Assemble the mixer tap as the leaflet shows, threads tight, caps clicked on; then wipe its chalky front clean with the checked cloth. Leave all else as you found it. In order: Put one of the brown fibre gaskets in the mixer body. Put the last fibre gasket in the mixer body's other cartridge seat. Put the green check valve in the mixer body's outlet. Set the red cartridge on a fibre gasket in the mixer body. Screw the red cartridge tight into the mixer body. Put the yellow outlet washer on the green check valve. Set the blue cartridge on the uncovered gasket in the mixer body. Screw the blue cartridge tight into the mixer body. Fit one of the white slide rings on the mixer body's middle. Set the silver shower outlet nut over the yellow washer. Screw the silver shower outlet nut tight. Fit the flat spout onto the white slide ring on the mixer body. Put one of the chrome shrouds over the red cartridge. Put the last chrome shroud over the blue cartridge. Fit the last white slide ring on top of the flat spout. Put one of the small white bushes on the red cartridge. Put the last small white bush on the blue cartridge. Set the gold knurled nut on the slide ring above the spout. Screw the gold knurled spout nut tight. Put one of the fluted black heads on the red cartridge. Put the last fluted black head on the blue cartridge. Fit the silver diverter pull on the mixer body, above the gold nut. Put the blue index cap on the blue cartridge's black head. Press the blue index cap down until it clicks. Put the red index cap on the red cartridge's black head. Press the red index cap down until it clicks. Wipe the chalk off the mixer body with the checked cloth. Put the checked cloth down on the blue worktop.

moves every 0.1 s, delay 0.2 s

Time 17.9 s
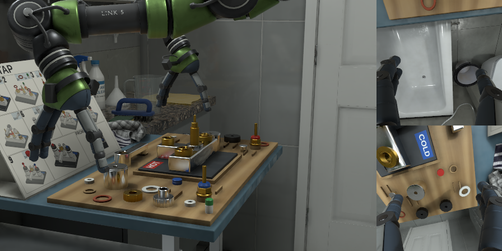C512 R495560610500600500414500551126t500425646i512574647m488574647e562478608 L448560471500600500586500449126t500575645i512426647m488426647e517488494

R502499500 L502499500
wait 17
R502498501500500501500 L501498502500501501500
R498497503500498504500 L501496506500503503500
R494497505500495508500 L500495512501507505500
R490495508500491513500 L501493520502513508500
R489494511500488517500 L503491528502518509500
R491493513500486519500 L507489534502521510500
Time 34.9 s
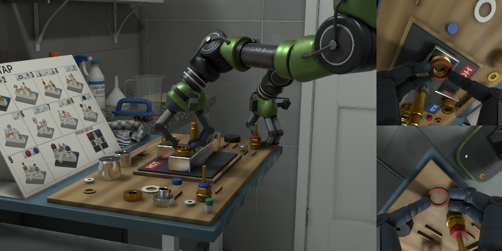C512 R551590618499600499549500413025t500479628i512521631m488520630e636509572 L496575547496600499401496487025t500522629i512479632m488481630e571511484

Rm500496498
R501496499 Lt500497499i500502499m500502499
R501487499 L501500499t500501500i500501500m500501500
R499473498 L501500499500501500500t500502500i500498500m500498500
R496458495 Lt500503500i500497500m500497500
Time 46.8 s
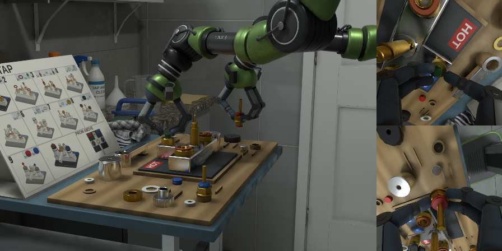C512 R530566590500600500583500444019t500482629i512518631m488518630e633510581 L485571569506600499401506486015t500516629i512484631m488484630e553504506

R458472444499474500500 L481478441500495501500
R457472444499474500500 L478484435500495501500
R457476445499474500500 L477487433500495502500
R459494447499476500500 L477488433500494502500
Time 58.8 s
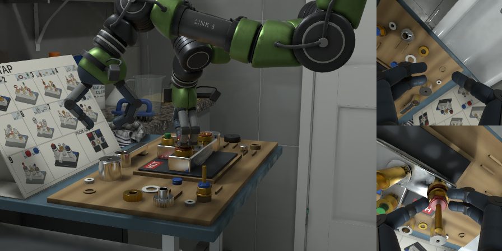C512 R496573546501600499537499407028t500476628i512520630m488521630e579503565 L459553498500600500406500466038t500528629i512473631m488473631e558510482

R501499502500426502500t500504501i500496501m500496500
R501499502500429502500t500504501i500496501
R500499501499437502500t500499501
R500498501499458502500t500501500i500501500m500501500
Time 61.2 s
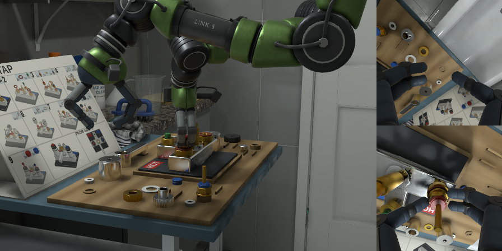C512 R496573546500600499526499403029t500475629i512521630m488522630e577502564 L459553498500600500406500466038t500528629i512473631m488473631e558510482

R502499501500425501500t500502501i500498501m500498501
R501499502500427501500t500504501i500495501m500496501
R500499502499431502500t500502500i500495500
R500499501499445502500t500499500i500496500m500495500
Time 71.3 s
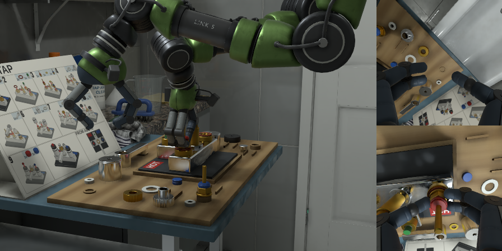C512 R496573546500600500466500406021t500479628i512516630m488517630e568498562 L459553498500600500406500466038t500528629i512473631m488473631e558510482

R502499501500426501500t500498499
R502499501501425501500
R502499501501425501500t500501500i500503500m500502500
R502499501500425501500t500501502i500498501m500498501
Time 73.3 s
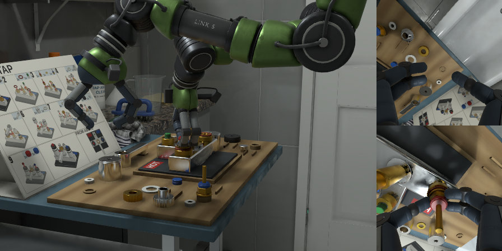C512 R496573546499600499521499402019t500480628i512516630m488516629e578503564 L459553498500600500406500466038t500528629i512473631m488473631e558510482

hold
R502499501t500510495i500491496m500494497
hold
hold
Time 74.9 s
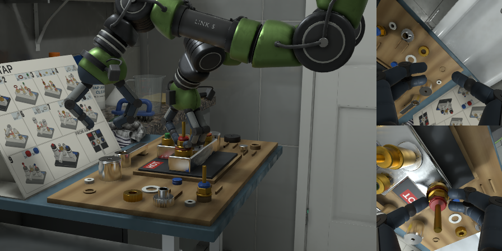C512 R496573546502600500573498432029t500475629i512522630m488521630e587507569 L459553498500600500406500466038t500528629i512473631m488473631e558510482

R499498501499449503500t500501500i500499500m500500501
R500498500499473502500t500504497i500498498m500498498
R501499500499504502500t500509494i500494496m500493496
R501499499500532501500t500513492i500490495m500490495
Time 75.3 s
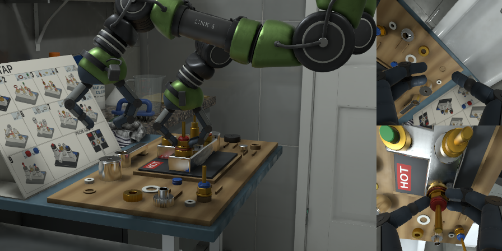C512 R496573546502600501600498501024t500478630i512518631m488519631e595509574 L459553498500600500406500466038t500528629i512473631m488473631e558510482

R501498499500553501500m500490495
R500498499500566501500t500511494
R500498499500572501500t500513494i500490496m500489495
R499498499501575501500
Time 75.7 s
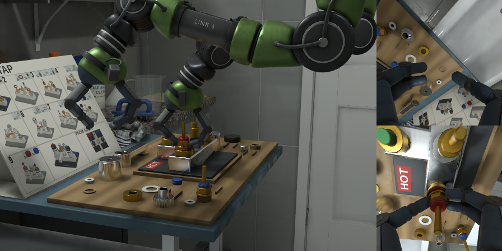C512 R497574546501600500598499482022t500479628i512517630m488518630e594509573 L459553498500600500406500466038t500528629i512473631m488473631e558510482

R499498500501576501500
R499498500502577501500
R499498501502577501500
R499498501502576500500
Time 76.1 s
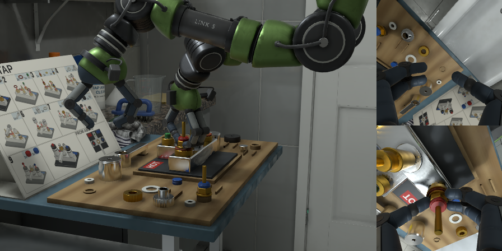C512 R497574546501600498556498417021t500479629i512517630m488518631e584506567 L459553498500600500406500466038t500528629i512473631m488473631e558510482

R500498502502566500500
R500497502502544499500
hold
hold
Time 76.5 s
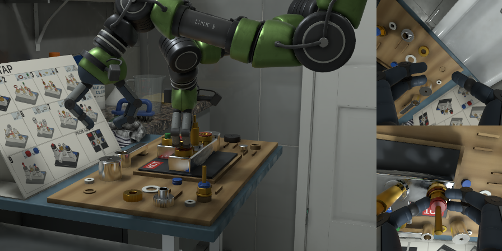C512 R496574545499600498478498403021t500479629i512517630m488518631e571499562 L459553498500600500406500466038t500528629i512473631m488473631e558510482

hold
hold
R501498502501499500500t500510495i500492496m500490495
R501499502501493500500t500504498i500497498m500496498
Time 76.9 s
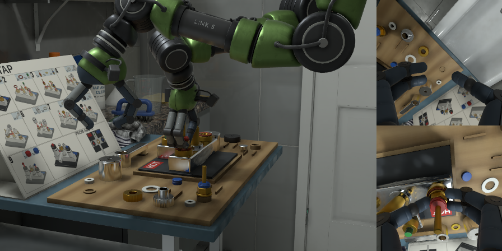C512 R496573545500600499460500408022t500479629i512517631m488518631e567497562 L459553498500600500406500466038t500528629i512473631m488473631e558510482

R501499502501474500500t500499500i500501500m500501500
R501499502500453500500t500498500i500502500m500502500
R501499502500436501500t500497500i500503500m500504500
R501499501500428501500t500497500i500504500m500504500
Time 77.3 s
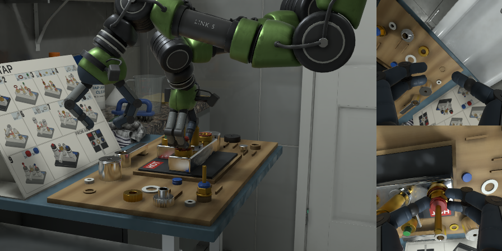C512 R496573546500600500467500406023t500478629i512518631m488519631e568498562 L459553498500600500406500466038t500528629i512473631m488473631e558510482

R502499501501426501500t500497500
R502499501501425501500t500499500i500504500m500503500
R502499501501425501500m500502500
R502499502500425501500t500504500i500495500m500495500
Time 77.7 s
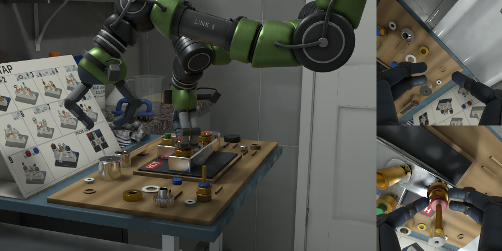C512 R496573546501600499539499408030t500475629i512522631m488523631e581504565 L459553498500600500406500466038t500528629i512473631m488473631e558510482

R501499502500428502500t500505500
R501499502499431502500t500505500
R500498501499449503500t500499500i500495500m500495500
R500498500499472502500t500502499i500499499m500498499
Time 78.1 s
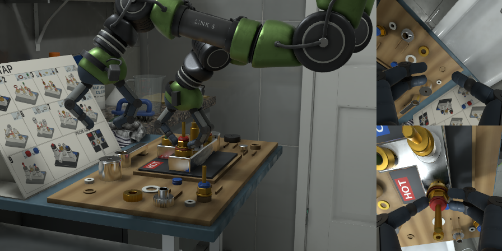C512 R497574546502600500594498467027t500477630i512520631m488520631e592509572 L459553498500600500406500466038t500528629i512473631m488473631e558510482

R500499500499504501500t500507496i500496497m500495497
R500499500500532500500t500513493i500492495m500492495
R500499499500553500500t500513492i500491494m500490494
R500499499500566501500t500513493i500489495m500489494
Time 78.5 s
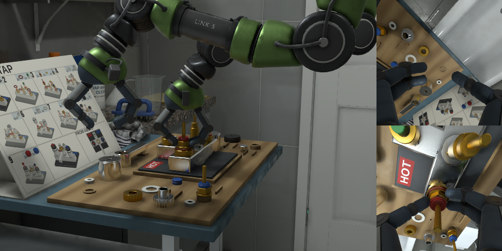C512 R497573546500600500600500507022t500478629i512518631m488518631e596510575 L459553498500600500406500466038t500528629i512473631m488473631e558510482

R500499500500572502500
R500498500501575502500
R500498500501576501500
R500498501502576500500
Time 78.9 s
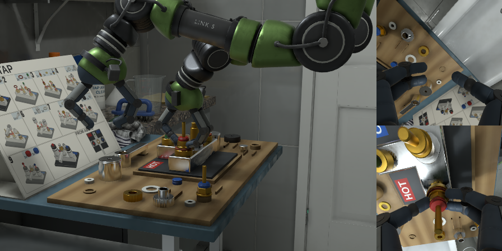C512 R497574546501600499584498446021t500480628i512517630m488518631e590508571 L459553498500600500406500466038t500528629i512473631m488473631e558510482

R500498501502576500500
R500498501502576500500
R500498502502566500500
R499498502502545500500
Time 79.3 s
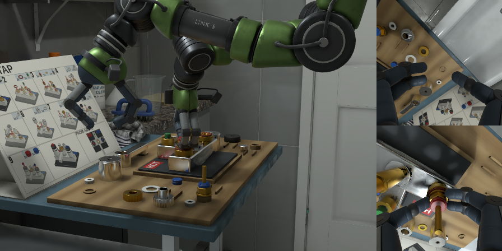C512 R497574546500600498518498402021t500480628i512517630m488518631e577503564 L459553498500600500406500466038t500528629i512473631m488473631e558510482

Ri500492497m500487494
Ri500492496m500493497
hold
hold
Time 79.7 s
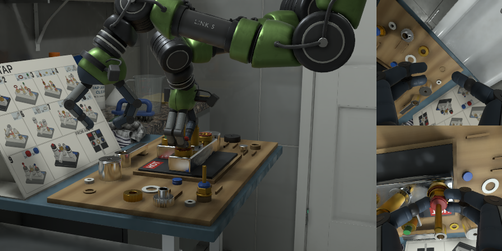C512 R496574546500600501462501408018t500480628i512515630m488515629e567497561 L459553498500600500406500466038t500528629i512473631m488473631e558510482

R502499500500499500500t500510495i500493497m500494498
R502499500500494500500t500504498i500497499m500498499
R502499500499474500500t500499500i500501500m500501500
R502499500499453500500t500498500i500502500m500502500
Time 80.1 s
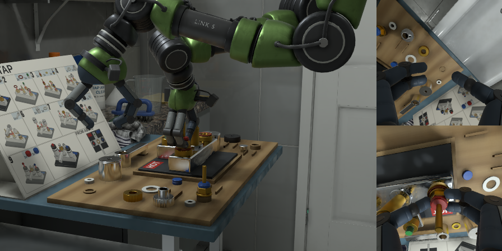C512 R496573546500600500460500408018t500480629i512516630m488515629e567497561 L459553498500600500406500466038t500528629i512473631m488473631e558510482

R503499500500436500500t500497500i500503500m500504500
R503499501501428500500t500496500i500504500m500505500
R502499502501425501500
R501499502501425501500i500504500m500504500
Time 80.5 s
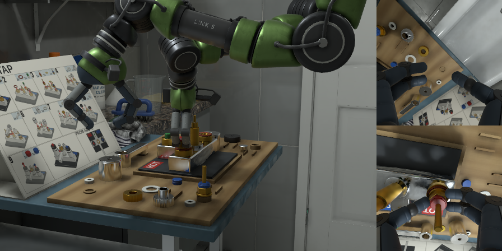C512 R496573546500600499499499400023t500477629i512518630m488517629e574501563 L459553498500600500406500466038t500528629i512473631m488473631e558510482

R501499502500425501500t500501500i500504500m500503501
R501499501500425501500t500504500i500496500m500497501
R501499501500428502500t500505500i500495500m500497501
R500498501499431503500m500496501
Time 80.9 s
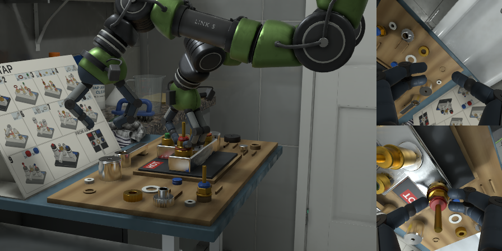C512 R496574546502600500573498432030t500475629i512522630m488521629e587507569 L459553498500600500406500466038t500528629i512473631m488473631e558510482

R500498501499449503500t500499500i500496500m500496500
R500498500499472502500t500502499i500499500m500499500
R501499499499504501500t500507496i500497498m500497498
R501499499499532501500t500513493i500494496m500494496
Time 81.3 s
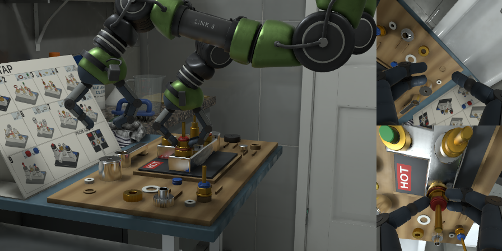C512 R496573546501600501600499500023t500477630i512517630m488518630e595510574 L459553498500600500406500466038t500528629i512473631m488473631e558510482

R501500500500553500500t500514492i500492496m500493496
R502499500500566501500t500514493i500492497m500493497
R501499499500572501500m500492497
R500498498501576502500m500490497
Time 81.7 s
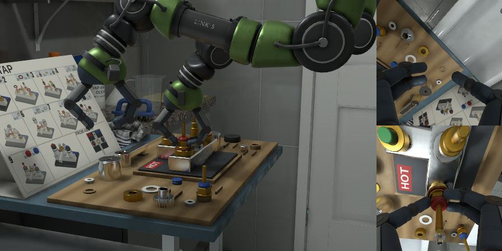C512 R496574546501600500598499482019t500480628i512515629m488516629e594509573 L459553498500600500406500466038t500528629i512473631m488473631e558510482

R499498497501577501500t500511495i500497498m500489496
R499498497501578501500m500487495
R497498497502577501500
R496499497502577500500t500510495i500500501m500485493
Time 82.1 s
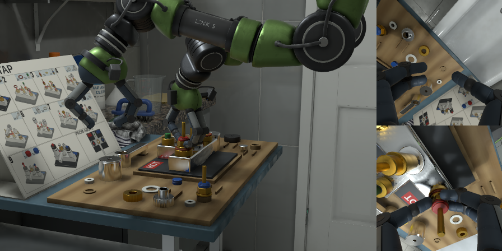C512 R497574547501600499556498417015t500482627i512509627m488519630e585506568 L459552498500600500406500466038t500528629i512473631m488473631e558510482

R495498498502567500500
R495498500502545499500i500500501m500488496
Ri500504500
R497499502499511501500t500511495m500489496
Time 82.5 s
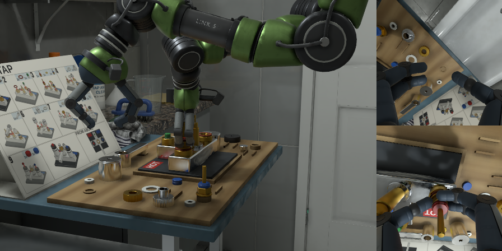C512 R498573546501600500480500402013t500481628i512504627m488519630e571499562 L459552498500600500406500466038t500528629i512473631m488473631e558510482

Rt500510495i500504501
hold
Rt500507496i500502501m500491497
R496499501500500500500t500503499i500500501m500496499
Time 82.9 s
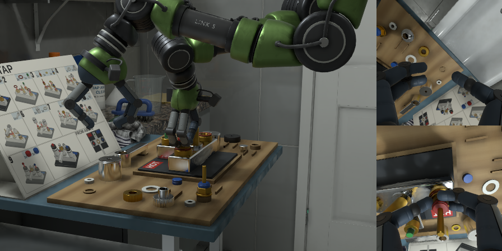C512 R498573546500600500461500408014t500482628i512506626m488520630e568497562 L459553498500600500406500466038t500528629i512473631m488473631e558510482

R496499501500495500500t500499500i500500499m500500501
R496499501500477500500t500498500i500502500m500502500
R497500501500455500500t500497500i500504500m500503500
R497500502500438501500t500497499i500505500m500505500
